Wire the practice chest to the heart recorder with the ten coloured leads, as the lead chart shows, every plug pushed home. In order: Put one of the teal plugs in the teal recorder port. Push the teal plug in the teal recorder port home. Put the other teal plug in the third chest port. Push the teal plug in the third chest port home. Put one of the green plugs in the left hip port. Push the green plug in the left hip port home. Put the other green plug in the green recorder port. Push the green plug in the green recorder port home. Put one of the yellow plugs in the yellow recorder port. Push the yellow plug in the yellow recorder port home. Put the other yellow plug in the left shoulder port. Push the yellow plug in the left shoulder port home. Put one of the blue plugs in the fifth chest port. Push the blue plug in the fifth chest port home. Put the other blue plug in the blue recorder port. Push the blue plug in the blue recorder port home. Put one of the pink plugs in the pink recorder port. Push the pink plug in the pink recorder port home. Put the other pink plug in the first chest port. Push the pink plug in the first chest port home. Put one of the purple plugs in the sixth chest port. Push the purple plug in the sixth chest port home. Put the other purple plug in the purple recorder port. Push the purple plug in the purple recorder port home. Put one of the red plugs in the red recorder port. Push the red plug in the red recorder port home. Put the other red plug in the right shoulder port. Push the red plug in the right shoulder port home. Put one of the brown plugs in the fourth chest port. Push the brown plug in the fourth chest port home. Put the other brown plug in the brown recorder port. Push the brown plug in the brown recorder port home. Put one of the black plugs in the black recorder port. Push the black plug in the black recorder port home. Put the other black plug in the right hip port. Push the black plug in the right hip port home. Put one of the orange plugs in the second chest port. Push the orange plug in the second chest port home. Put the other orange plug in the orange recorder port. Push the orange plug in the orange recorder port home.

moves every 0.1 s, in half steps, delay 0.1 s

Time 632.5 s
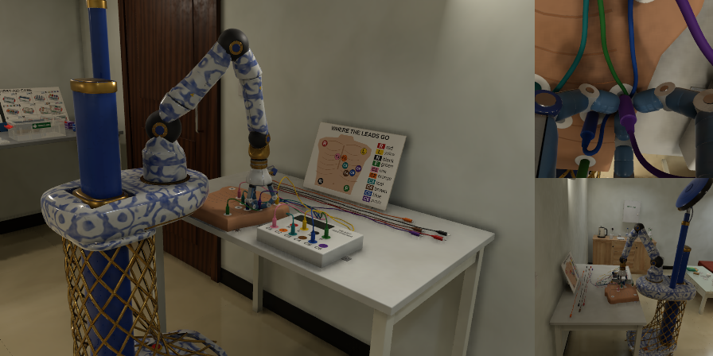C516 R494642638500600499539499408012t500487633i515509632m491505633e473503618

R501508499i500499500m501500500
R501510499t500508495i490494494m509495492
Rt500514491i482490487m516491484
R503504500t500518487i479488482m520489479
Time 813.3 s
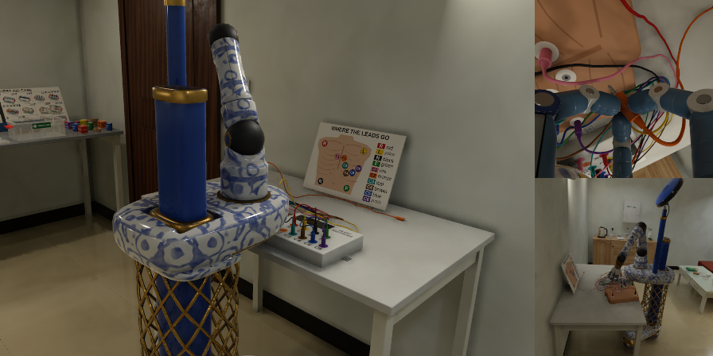C516 R491620673539592499592461498010t500488631i512506632m488504632e465499622

R461538451499480470500
R471552464500484475500
R482560476502486482500t500500501
R492554489502492490500
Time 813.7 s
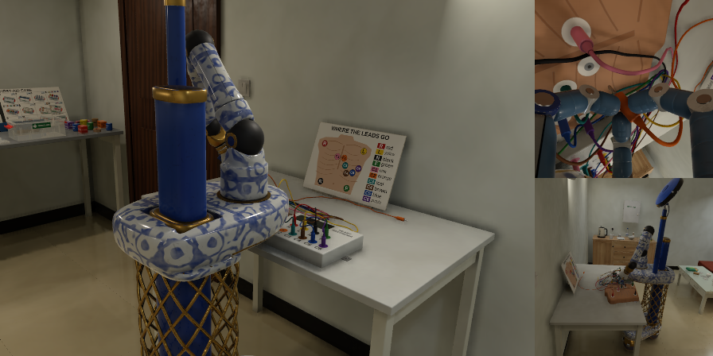C516 R485627664555583506583445509010t500487631i512506632m488505632e447505618

R496542496
R499522499t500502499i494498497m506499497
R500506500
R500500500
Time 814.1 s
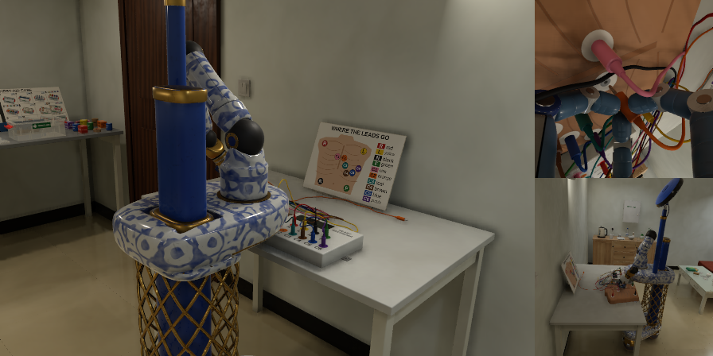C516 R484636662559581508580441511010t500488631i512506632m488505632e438513621

Rt500502499i494497497
hold
R503502497m507498497
R506506494
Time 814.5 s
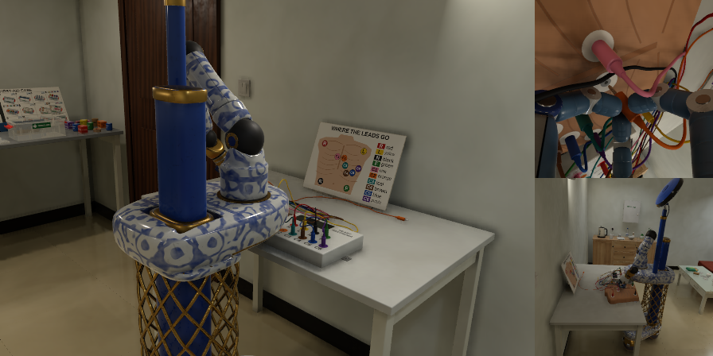C516 R484636662558581508580441511009t500489630i512506632m488505632e438513621

R503508497
R500506500
R500506500t500501500
R501506499
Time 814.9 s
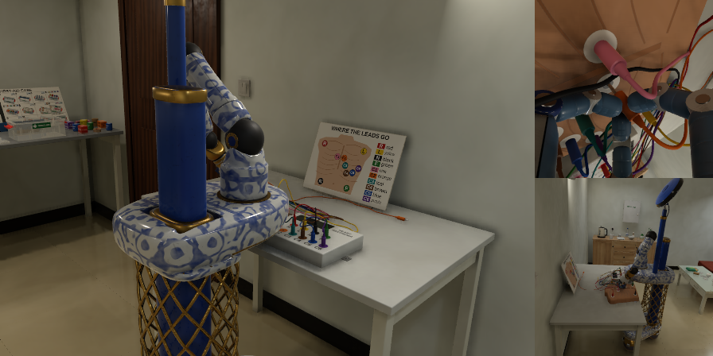C516 R485637662558581508580441511008t500489630i512506633m488504633e438514621

R506506497i493498496
R509506494
R506506497t500501500
R501504499i493497496
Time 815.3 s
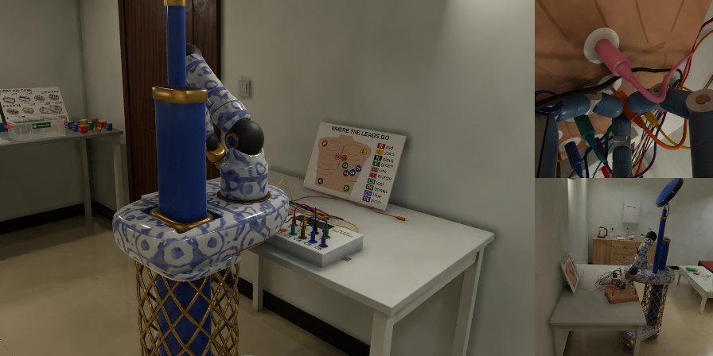C516 R486639661558581508580441511008t500490630i512506633m488504633e437515622

hold
hold
R497502503497500511500t500501500i492496494m509498494
R493502504497500523500t500504498i488493491m513495491
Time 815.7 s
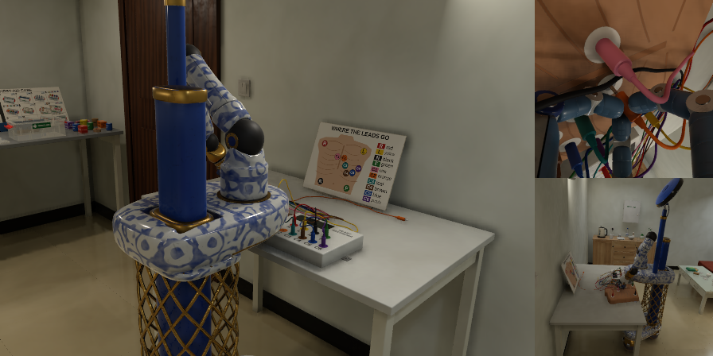C516 R486639661558581508581442511008t500491629i512507633m488504633e437515622

R493502504497500525500t500505498i486492490m514494490
R490502504495500524500t500505498m515494490
R493504504497500517500
R497506503m516495489
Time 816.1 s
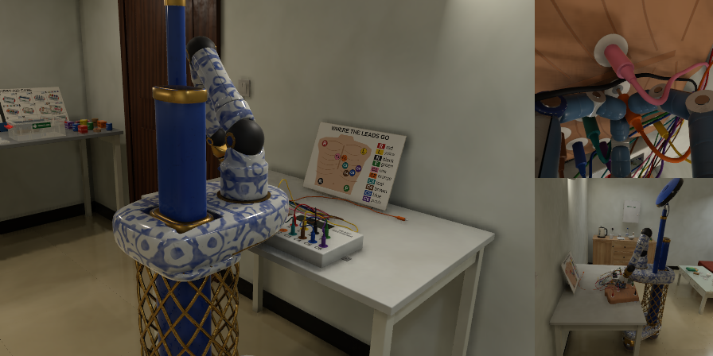C516 R484639661545589506588455512006t500493629i511507633m487503633e448509625

R497508500t500504498i486492489
R497510500i486492490
R499508501t500503499m516496490
Rt500502499
